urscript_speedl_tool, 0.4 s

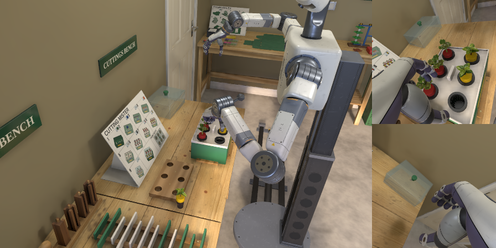R 173 590 1676, 0 100 0, -97 0 26, 65, tips 15 7 125, 21 87 125, 4 87 125, -12 88 122, -27 88 109. L 163 761 1181, 20 96 18, 50 6 -87, 68, tips 15 -6 124, 24 -88 125, 6 -89 125, -10 -40 66, -22 -39 59. Base. Camera 1771, 1 54 84, 100 -2 0

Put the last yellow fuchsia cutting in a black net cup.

speedl(in_tool([0.000, 0.000, 0.000, 0.00, 0.00, 0.00]), a=5) # right
rq_move(82) # right
set_thumb([0.000, 0.000, 0.000]) # right
set_index([0.000, 0.000, 0.000]) # right
set_middle([0.000, 0.000, 0.000]) # right
set_ring([0.000, 0.000, 0.000]) # right
set_little([0.000, 0.000, 0.000]) # right
speedl(in_tool([-0.201, 0.132, -0.026, -0.01, -0.01, -0.02]), a=5) # left
rq_move(74) # left
set_thumb([0.000, 0.000, 0.000]) # left
set_index([0.000, 0.000, 0.000]) # left
set_middle([0.000, 0.000, 0.000]) # left
set_ring([0.000, 0.000, 0.000]) # left
set_little([0.000, 0.000, 0.000]) # left
set_base([0.000, 0.000, 0.000])
